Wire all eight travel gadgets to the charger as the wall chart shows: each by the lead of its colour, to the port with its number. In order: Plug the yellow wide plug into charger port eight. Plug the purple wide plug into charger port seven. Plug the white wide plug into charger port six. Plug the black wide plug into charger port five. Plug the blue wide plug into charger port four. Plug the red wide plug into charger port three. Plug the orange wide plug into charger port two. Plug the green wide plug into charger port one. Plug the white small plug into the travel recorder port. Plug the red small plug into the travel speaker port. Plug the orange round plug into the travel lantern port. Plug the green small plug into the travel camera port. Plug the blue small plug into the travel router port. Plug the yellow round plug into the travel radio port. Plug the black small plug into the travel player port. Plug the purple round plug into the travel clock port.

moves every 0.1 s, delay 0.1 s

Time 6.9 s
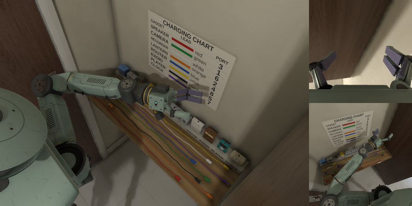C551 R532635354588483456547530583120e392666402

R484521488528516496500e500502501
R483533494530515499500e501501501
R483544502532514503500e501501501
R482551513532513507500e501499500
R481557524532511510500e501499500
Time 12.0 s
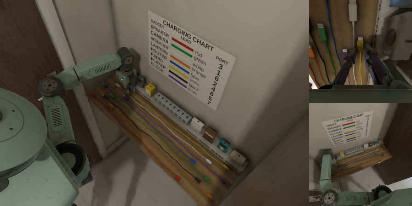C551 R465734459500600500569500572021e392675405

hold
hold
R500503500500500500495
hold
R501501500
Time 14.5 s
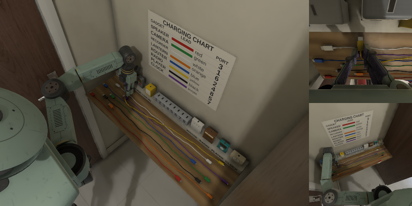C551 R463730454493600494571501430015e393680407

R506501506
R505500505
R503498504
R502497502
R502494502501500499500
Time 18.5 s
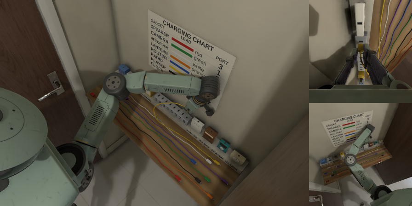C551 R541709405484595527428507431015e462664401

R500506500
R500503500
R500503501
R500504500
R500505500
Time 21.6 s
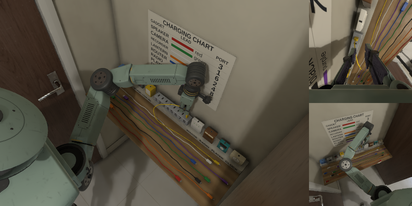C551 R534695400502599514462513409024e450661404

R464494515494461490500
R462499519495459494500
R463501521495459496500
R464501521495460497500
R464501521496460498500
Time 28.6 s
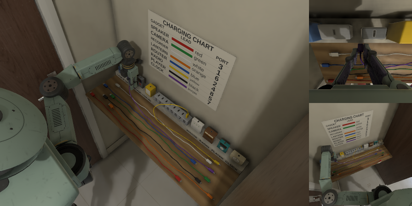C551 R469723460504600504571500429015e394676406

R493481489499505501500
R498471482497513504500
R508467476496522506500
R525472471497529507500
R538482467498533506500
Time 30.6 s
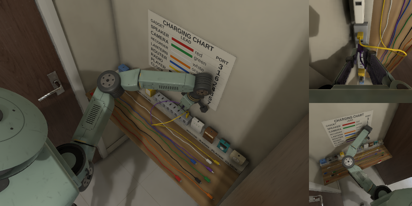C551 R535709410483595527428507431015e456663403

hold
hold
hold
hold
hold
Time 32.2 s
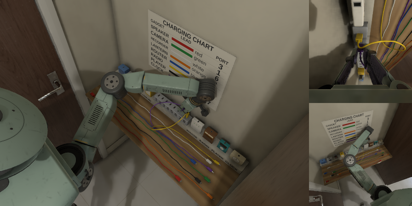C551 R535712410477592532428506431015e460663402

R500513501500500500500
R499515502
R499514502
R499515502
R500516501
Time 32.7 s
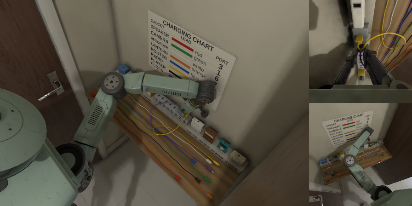C551 R536714410478592533428508431015e460664402

R500517501
R499515502
R499509501
R500503501
R500502500
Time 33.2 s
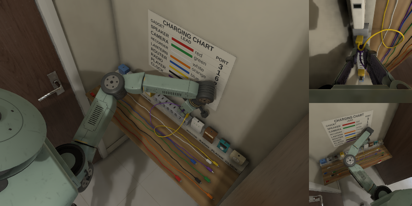C551 R536714410478592533428507431015e460664402

hold
hold
R499502500499500500510
R499502500499500500509
hold
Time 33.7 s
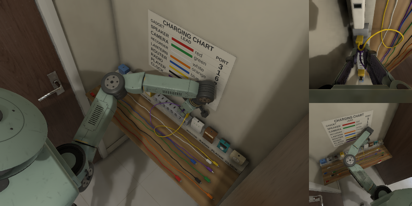C551 R536714410478592532428507431015e460664402

hold
R501493497
R503482493500499499500
R500472489498494495500
R493465488493486487500
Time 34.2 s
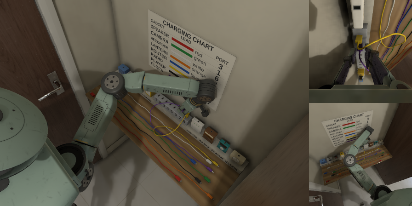C551 R536711409478592531428507431024e460663401

R485463491490478480500
R478468495488473477500e450500515
R472477504489468478500
R466486515492463484500
R460493523494460489500
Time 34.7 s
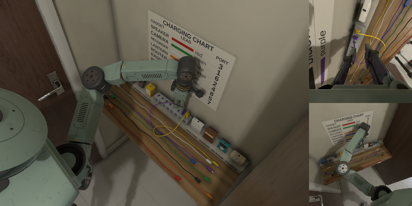C551 R527694405503599512467513406024e439660406

R459498528495460494500
R458501531495458496500
R459502530496458497500
R458502530496459497500
R458502531496458497500
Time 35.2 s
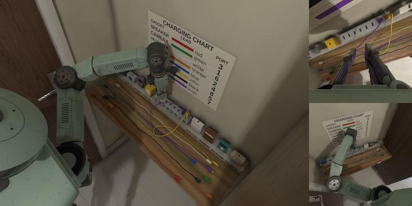C551 R505692420509599509544504410024e413659405

R458503532496458498500
R458505533496459498500
R457508535496459499497
R457512537496459499500
R459516538496459500500
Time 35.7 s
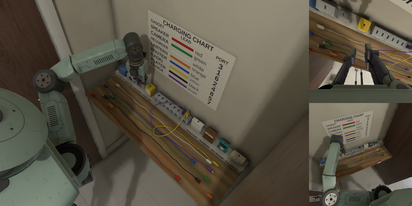C551 R481695437507599508595495469024e396658399

R461519539496459502500
R463521539496459502500
R463524539496459502500
R466531536496463502500
R473541529497471501500
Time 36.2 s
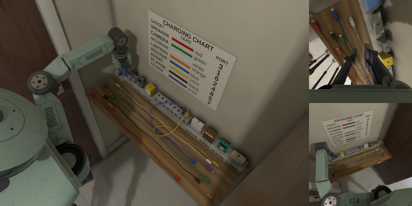C551 R459705458501600502589498546021e391660398

R483542518499482501500
R492535508500492501500e494519505
R499522501e495513503
hold
R500501500
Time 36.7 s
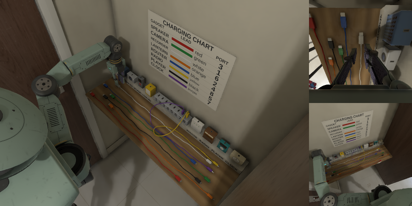C551 R450724467500600499570501571021e389669401

R500500500
hold
R500504501500499500500
R499511503
R498516504500499499500
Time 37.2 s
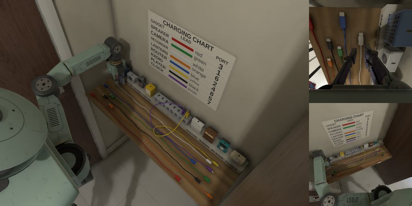C551 R450725467500600500570501571021e389669401

R498517503
R498515502501499500500
R500512500
R500509500
hold
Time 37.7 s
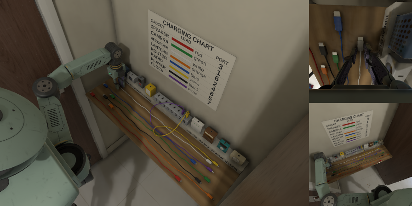C551 R449734468500600500569500572021e388673402

R500501500500500500492
hold
hold
hold
R500494500500502500495
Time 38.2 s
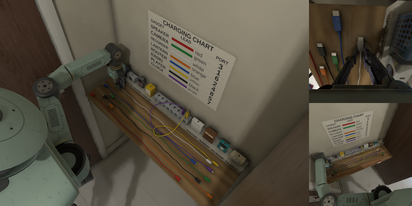C551 R449735468500600500569500572016e388673402

R500484499500504500500
R501482496499512500500
R502490492498525500500
R503497490498534500500
R502499491498538500500
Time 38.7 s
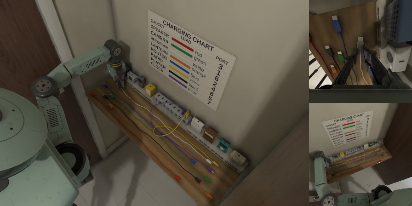C551 R450729466500600499586501551015e388671402

R501499493497539500500
R500500495497538500500
R500499496498538500500
R500499498498539500500
R501499500498539501500
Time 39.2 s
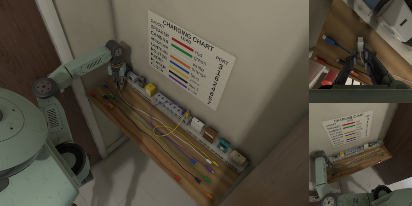C551 R450728463498600495598501481015e387674402

R502500501498538500500
R503502503498532500500
R505506505498522500500
R505507504499512500500
hold
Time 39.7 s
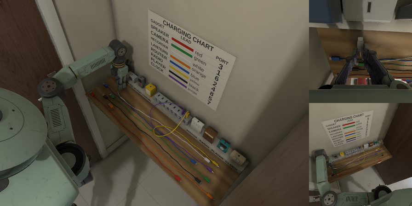C551 R452729464495600494574500433015e391676405

R500501501501501500500
R500500500
hold
hold
R503501503
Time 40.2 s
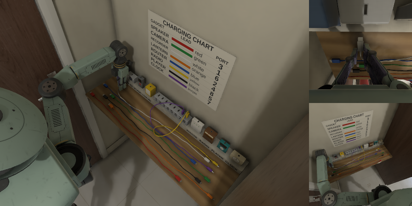C551 R452730465494600494571500430015e391677405

R506502506499500500500
R507503507
R505501506
R503498503
R502496502
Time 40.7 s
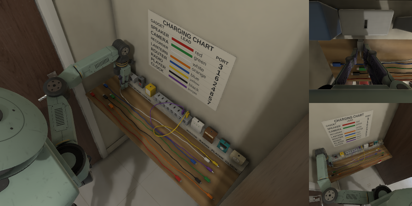C551 R455731467494600493571499430015e396678407

R502494502501500500500
R503492502
R504491502502500498500
R504490503503500497500
R505489504504500496500
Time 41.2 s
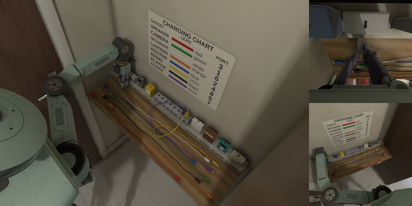C551 R455728468494600494571500430016e396676407

R507488505505500495500
R508490506507500493500
R507493506507500493500
R505496504504500495500
R502496501502501498490
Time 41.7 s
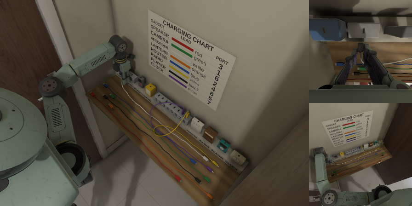C551 R458723470503600503571500430016e393675405

R497489495500502499500
R493479489499505501500
R500470480498514504500
R514467472497524505500
R530474467497529506500
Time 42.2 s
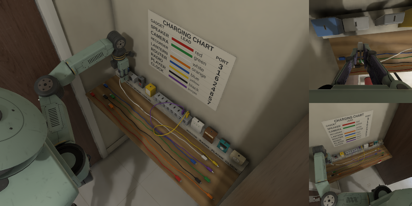C551 R457715465502600502563501422015e391671403

R542484464498531506500
R547489463499531505500
R548488463499531504500
R549488464499531504500
R551490465499532505500
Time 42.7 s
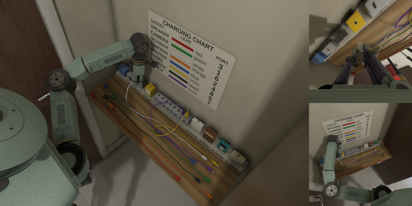C551 R481704444491600502504502400015e405664406

R554492466500533507500
R554496468502534508500
R557502467505536509500
R556507468507535510500
R552509470508524505500
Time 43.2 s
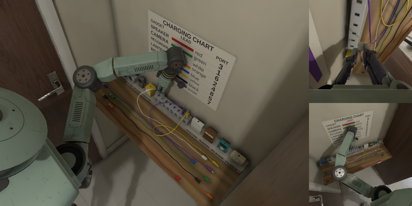C551 R512702426480597515442501419015e433660407

R546509472506512499500
R532512479504505497500
R518515488502502498500
R507510496
hold
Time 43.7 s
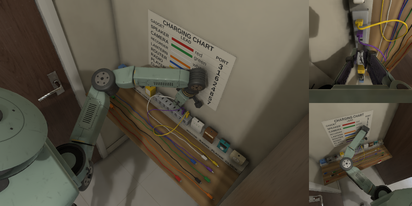C551 R530709415482595527428506431015e451661404

hold
hold
hold
hold
R500503500504500503500
R501507499507500506500
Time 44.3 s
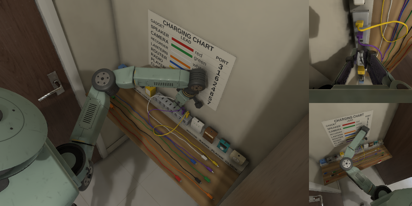C551 R530709415483595527428506431015e451661404

R501507499506500505500
R500504499
R500503500
R501505500
R501506500
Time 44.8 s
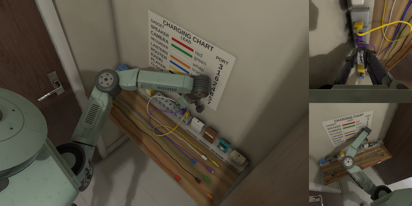C551 R530711415477591533427507432015e454661403

R501507500
R500510501
R500514501
R500515502
R499515503
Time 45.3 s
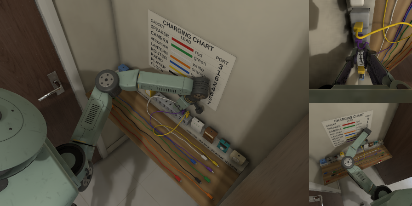C551 R530714415477591534428508431015e454662403

R500516502
R500517501
hold
R499514503
R499509502
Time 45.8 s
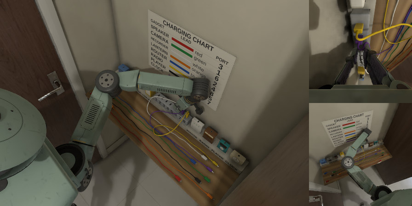C551 R531714415478591535427508432015e455662403

R499503501
R499502501
hold
hold
R499502501500499500510
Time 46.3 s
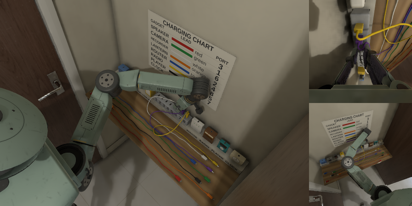C551 R531714415478592534427507432015e454662403

R499502501500499500509
hold
R500500500
R501493497
R503482492e503497497
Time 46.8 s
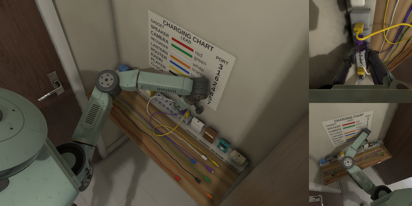C551 R530714415477592533428507431024e454662404

R499470489496501495500e491492499
R492462487490502487500e470490505
R478460491485502482500
R463465499483502480500
R451476508486502483500
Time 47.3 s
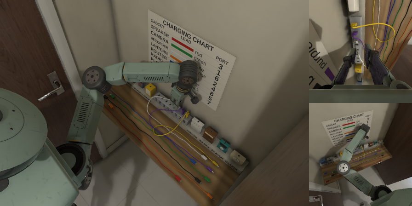C551 R525696410498598519428511432024e443659405

R444489516493501491500
R444499520497500498500
R444502521
R442502523499499501500e446501488
R441502523e447498483
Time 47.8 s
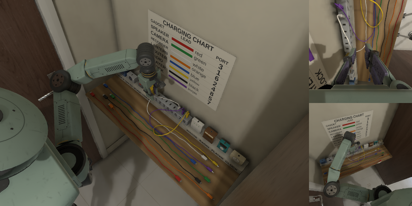C551 R495692419511599509429514431024e408666407

R443503522
R445506523499500502500e456502480
R445509526498499502497e461499479
R447511526498499502500e468505483
R450516528498500503500e473501482
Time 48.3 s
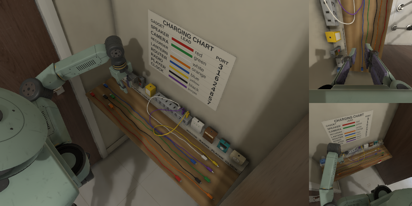C551 R463695431509599507430512430021e382667396

R451520530497500504500e478501484
R451522530497499504500e482508489
R453524529497499504500e486511493
R458531526498500504500e488504491
R466541522498500503500e489507493
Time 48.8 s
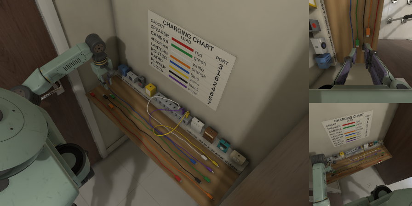C551 R437707447503600501429503429021e370670389

R477542514
R490535507
R498524502
hold
R500502499
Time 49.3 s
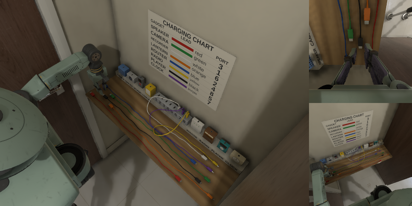C551 R428725452501600500429501429021e366677387

hold
hold
R501500500500489501500
R502499499500476501500
R503499498500464500500
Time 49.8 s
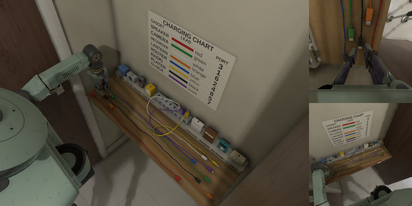C551 R428725452500600500438500421021e366676387

R503500498500454500500
R503500499500450500500
R503500498500448500500
R503500498500447500500
R503499497500448500500
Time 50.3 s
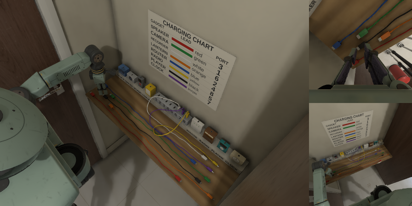C551 R430725451499600500522500402021e367671387

R504499497500447500500
R503500497500447500500e501498500
R503500497500447500500
R503500497500447500500e499502500
R503499496501448500500e499504501
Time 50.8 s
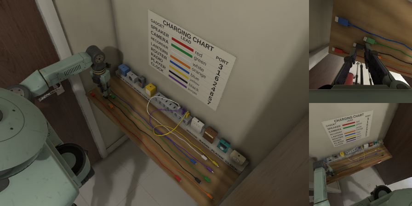C551 R432724449499600500594500467021e368666386

R503500496501447500500e500497499
R503500497500447500500e500500500
R503500497500452500500e500503501
R502501497500461500500
R501500498500473500500
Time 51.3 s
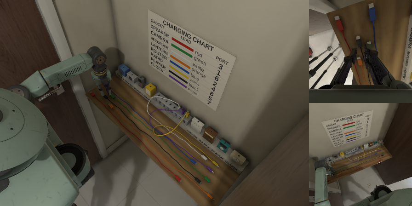C551 R434724447499600500582500557021e368667386

R501499499500486500500
hold
R500500500
hold
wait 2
R500508500
